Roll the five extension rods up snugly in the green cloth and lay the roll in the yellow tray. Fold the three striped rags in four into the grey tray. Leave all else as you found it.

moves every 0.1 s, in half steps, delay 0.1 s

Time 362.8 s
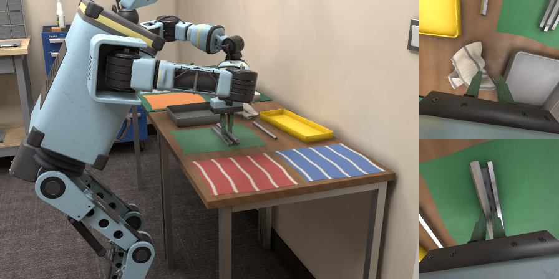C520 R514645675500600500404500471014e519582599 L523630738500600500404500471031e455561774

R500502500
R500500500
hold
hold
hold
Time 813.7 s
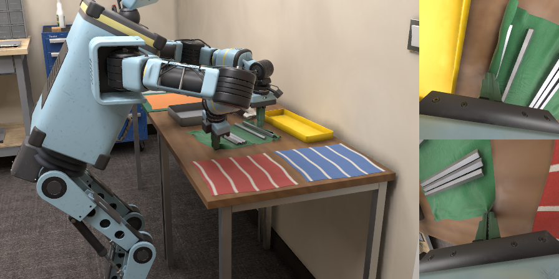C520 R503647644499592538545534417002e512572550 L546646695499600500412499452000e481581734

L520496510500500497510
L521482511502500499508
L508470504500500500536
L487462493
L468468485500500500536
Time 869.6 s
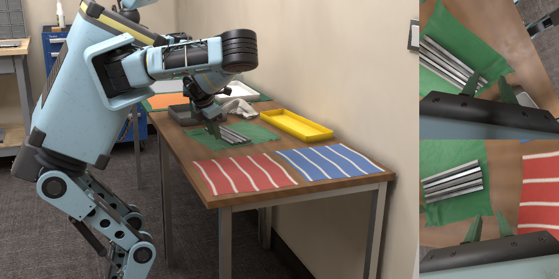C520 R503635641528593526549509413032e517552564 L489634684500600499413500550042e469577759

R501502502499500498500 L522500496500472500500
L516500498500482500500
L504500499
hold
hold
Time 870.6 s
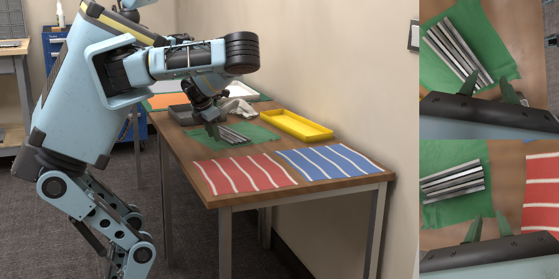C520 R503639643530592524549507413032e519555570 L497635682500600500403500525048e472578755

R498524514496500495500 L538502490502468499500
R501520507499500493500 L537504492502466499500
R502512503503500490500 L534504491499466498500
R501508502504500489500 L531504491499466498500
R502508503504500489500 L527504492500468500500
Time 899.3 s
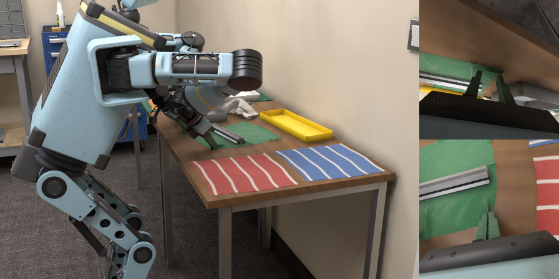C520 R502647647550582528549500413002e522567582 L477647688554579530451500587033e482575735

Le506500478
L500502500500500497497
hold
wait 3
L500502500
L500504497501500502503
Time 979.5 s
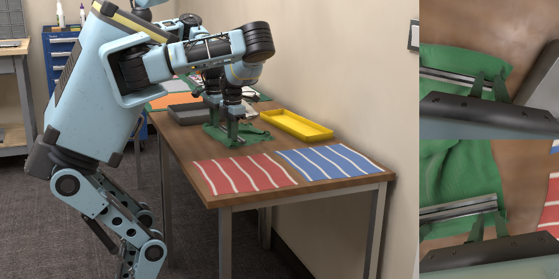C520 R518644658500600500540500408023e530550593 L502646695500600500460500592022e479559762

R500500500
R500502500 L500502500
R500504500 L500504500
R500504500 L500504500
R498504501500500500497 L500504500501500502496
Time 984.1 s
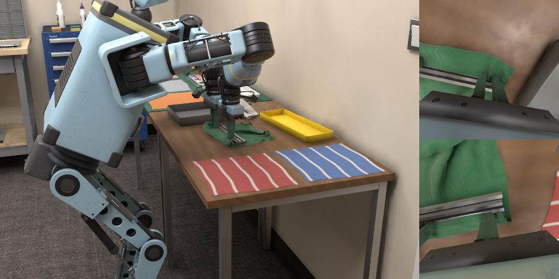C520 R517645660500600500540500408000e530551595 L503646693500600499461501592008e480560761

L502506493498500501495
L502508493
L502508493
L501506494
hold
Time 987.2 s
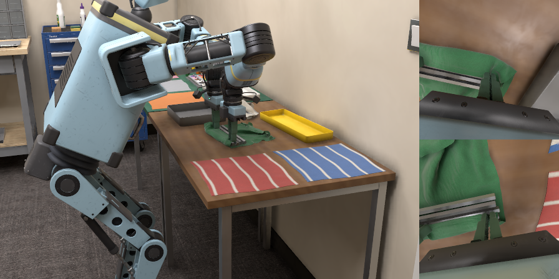C520 R518645658500600499539499408002e530551593 L504646692500600498461502592002e481561760

R498506504
R498506504
hold
hold
hold
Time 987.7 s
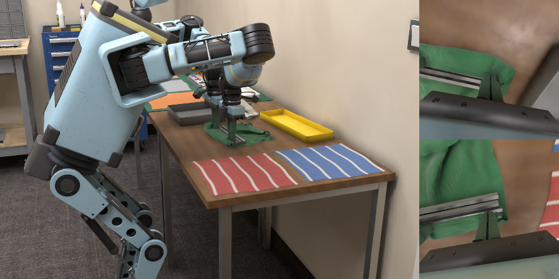C520 R517645659500600499540499408002e530551594 L504646692500600498461502592002e481561760

hold
hold
hold
hold
hold
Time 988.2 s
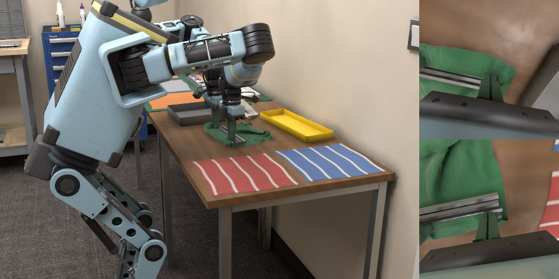C520 R517645659500600499540499408002e530551594 L504646692500600498461502592002e481561760

hold
hold
hold
hold
L503506500
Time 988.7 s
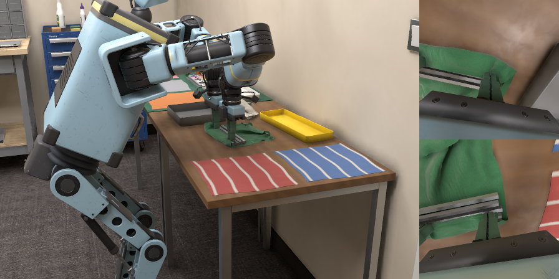C520 R517645659500600499540499408002e530551594 L504646692500600498461502592002e481561760

R502504499 L503504500
R503502500501500502500 L504500499499500498500
R503500500 L504498499
R503498500504500502500 L507496499499498498500
R504496499 L507496499499498498500
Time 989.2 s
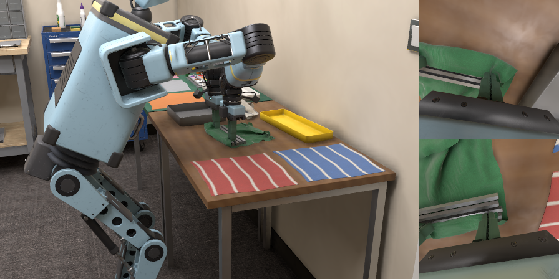C520 R518645659500600500540500408002e530552592 L504646692501600498461502592002e480561760

R504496499504500502500 L507498499497500500500
R504496502 L507500502
R504498502 L507500502
R505500503 L507500502499500498500
R507500502503500500500 L507500502
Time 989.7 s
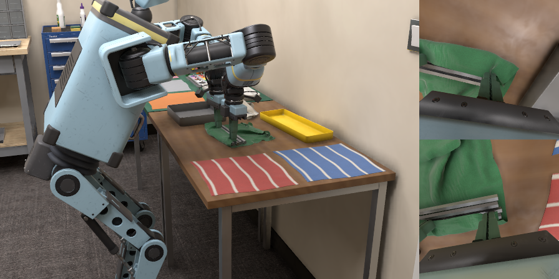C520 R519644659498600502540503408002e530552591 L506645692501600496460504592002e480561761

R507500502 L507500502
R507500502 L508500501
R505500503 L508500501
R507500502 L507500502
R507500502 L507500502
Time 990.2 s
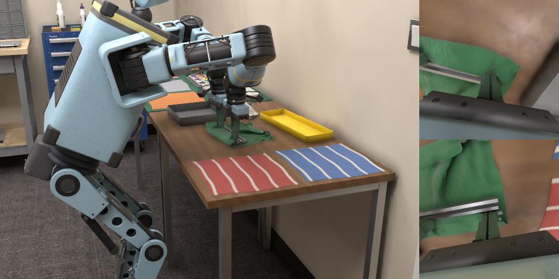C520 R521644660498600504540504408002e530552590 L508645692502600496460504592002e480561761

R510502503 L507500502499500498500
R510502503501500502500 L510502503
R510500503 L510502503
R511500504 L510500503
R511500504 L510500503
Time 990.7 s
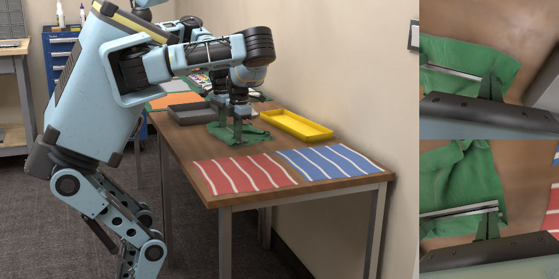C520 R523644660497600504540505408002e530553590 L510645693502600496460505592002e480562761

R511500504502500499500 L510500503497500500500
R511500504 L508500504
R511500504 L509500505
R514502505501500502500 L511500504
R514502505 L511500504
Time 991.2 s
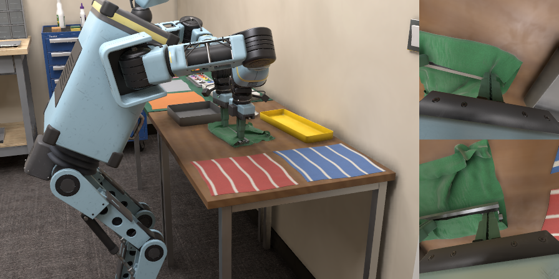C520 R526644661498600505540505408002e531554590 L513645694502600494460506592002e479562762

R514500505 L511500504
R514498505 L511500504
R514500505 L511500504
R512500506 L510500503499500498500
R509500505 L507500502
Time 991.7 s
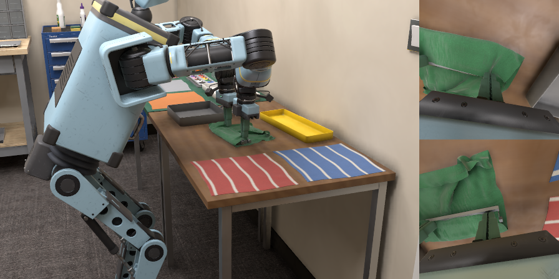C520 R530644663497600505540506408002e531555591 L516645695503600494460506592002e479562762

R507500502503500500500 L505500503
R504500502
hold
hold
hold
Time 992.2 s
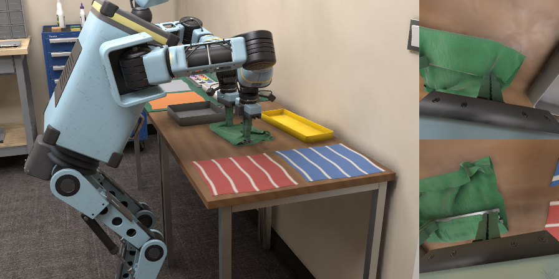C520 R531644663497600506540507408002e531555590 L517645696503600494460507592002e479562762

hold
hold
R499502498
hold
hold
hold
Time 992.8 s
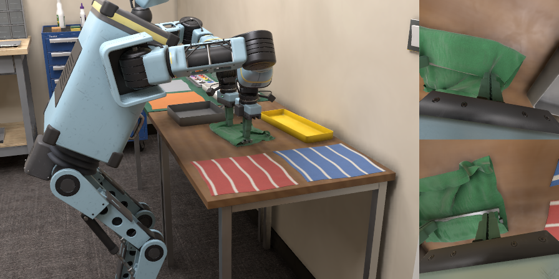C520 R531644663497600506540507408002e531556590 L517645696503600494460507592002e479562762

R497488500 L497490500
R493478501 L493480498498500501500
R488468497e496472498 L486470495
R481466495499502498500e495468494 L479468493500500500500e495486504
R469466489502502496500e493468485 L469466489502500496500e494470505
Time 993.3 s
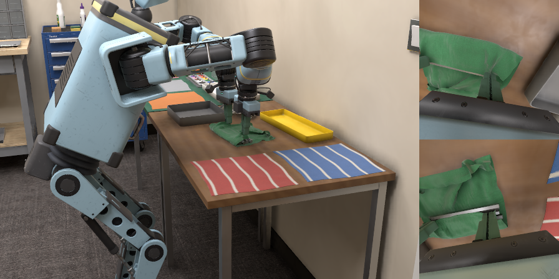C520 R529639663498600506539507408002e530550589 L515640695503600493460507591002e478559763

R458472482503500495500 L456474483503500495500
R453478479504500492500 L453478479504500492500
R450494478502500493500 L450496478502500493500
R450510478502500493500 L451510480502500493500
R451520480502502493500 L451522480503500495500
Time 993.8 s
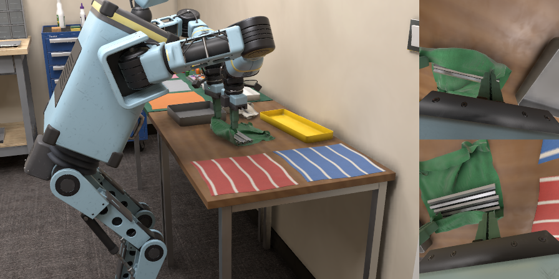C520 R517634658504600509539507408002e529545585 L503636690509600496460507592002e478555762

R455528482 L454530480502500496500
R459534484502500499500e503512513 L461534482
R466538486 L469538486e514520482
R473538488 L474540490
R481532492498500504500 L484532492498500504500
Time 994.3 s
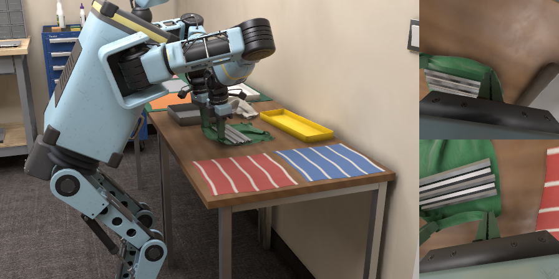C520 R507643653507599510539507408002e530549587 L493644686512599497461507592002e482560758

R489526496498500507500 L489524496498500507500
R496512498 L494512499
R499504498
hold
R500500500498500501500
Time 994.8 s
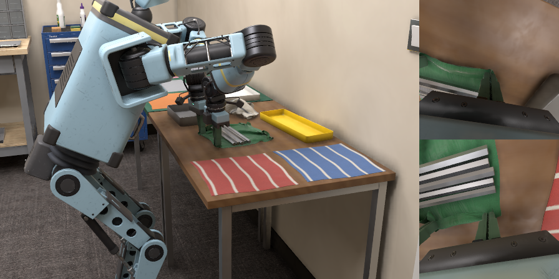C520 R505647652504599509539507408002e530552588 L491649685509600496461507592002e482563758

hold
R498500501
R500500500500500500510 L500500500500500500510
R499500498500498500506 L498496501
R500500497502498499505 L498490504500500500508
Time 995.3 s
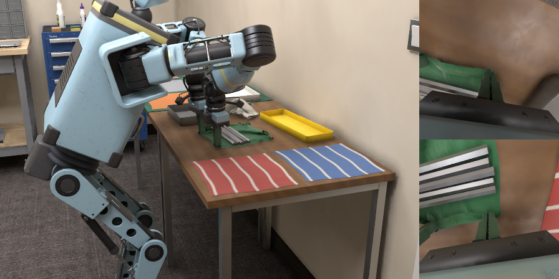C520 R505647652503600509539507408012e530552588 L490649685509600496461507592012e482563758

R500496497 L499476506498494501500
R502492496501500502505 L501466504498488504504
R503484498501500504500 L504464502498482507500
R503478498504500505500 L507470499499478506504
R502478496507500505500 L509478498499476506500
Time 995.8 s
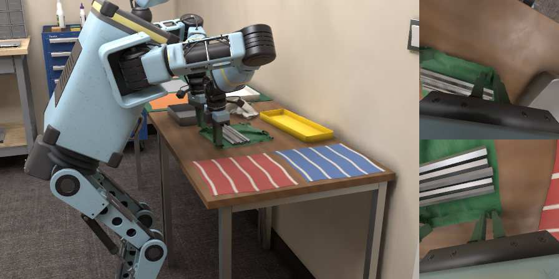C520 R505645652502599510540508409015e530550584 L491641686506600496451507587024e480559760

R502482493507500505500 L510484500498474504500
R505486491507500505500 L511492501498474504500
R507486489507500505503 L513496500500474503505
R507486487507500505500 L512498499501474502500e506494488
R506488485508500507500 L513498497501474502500
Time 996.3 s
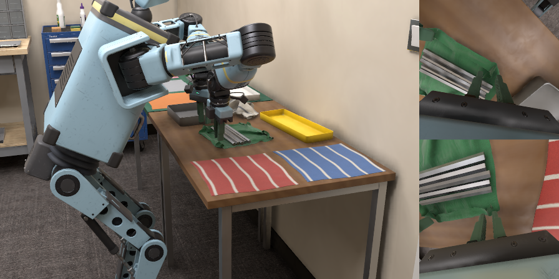C520 R506640649497599516539516409018e528549575 L494638686503600496432505573029e480558760

R508490484508500507500 L513498497501474502500
R509492485507500505500 L513498497501474502504
R509492485507500505500 L515498496501474502500
R509494485507500505503 L515498496500474503500
R510496484507500505500 L518498496501474502500
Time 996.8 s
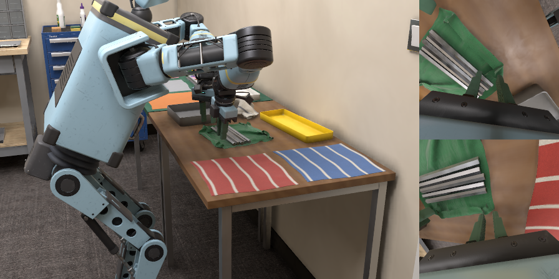C520 R508638645492597523538524411018e525550564 L497638685502600498416503554033e482558758

R510498484507500505500 L518500496501474502505
R512500486508500504500 L518500496501474502500
R513500487508502504500 L516500495500474500500
R513500487508502504500 L516498495500474500500
R514500486508500504500 L516500495501474502504
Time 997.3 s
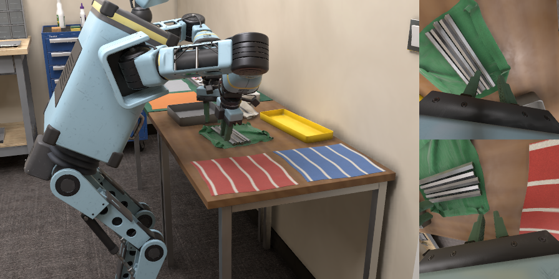C520 R512637641488595529536532412021e521553554 L502638684502600499405502532038e483559756

R516500485508500504500 L516500495501474502500e507498487
R517500486508500504503 L516500495501474502500e505496491
R519500488508502504500 L518500494500474500500e505500491
R517500489508502504500 L518502494500474500504e505502491
R517502489508500504500 L516506495498474501500e505506491
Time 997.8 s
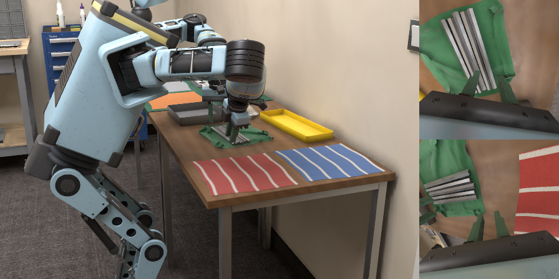C520 R516637638485592536535539415024e517557546 L507638682501600500400501508046e485559752

R518500491508500501500 L517504492500474500500
R515502490508502501500 L517508492500474500500
R517502492508502504500 L518508491500474500503
R515504493508500504500 L518512491500474500500
R513504497508500504500 L518512491500474500500
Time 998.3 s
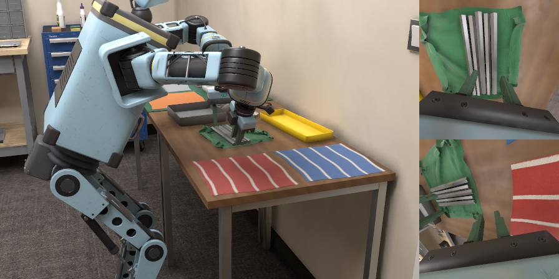C520 R521638635483588544533547418024e514560541 L511640680500600500401500483049e487561749

R512502499508500504500 L517512492500476500500
R509504498507500502500 L515510493500478500500
R507504499506500501500 L512508493500484500500
R506502501504500502500 L508506494500488500500
hold
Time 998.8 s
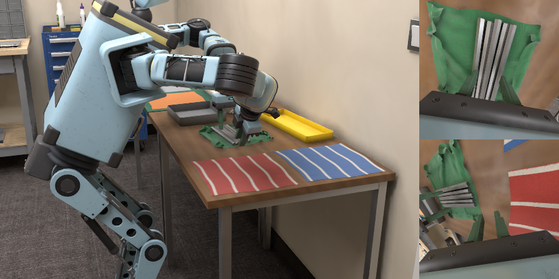C520 R523639635481585549532553421024e513563540 L515642678500600500406500465049e488563746

hold
R500500500
hold
L503500500
L503506500
L501512502
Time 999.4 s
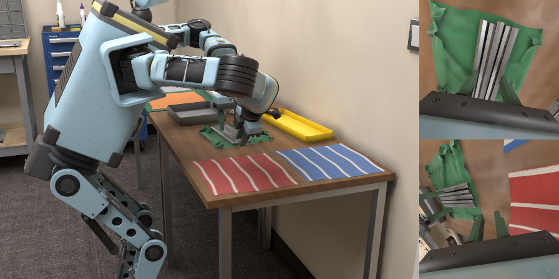C520 R523639635480585549532553421024e513563540 L516643678500600500407500463049e488563746

L501514502499500498500
L504512502
L503508500
hold
hold
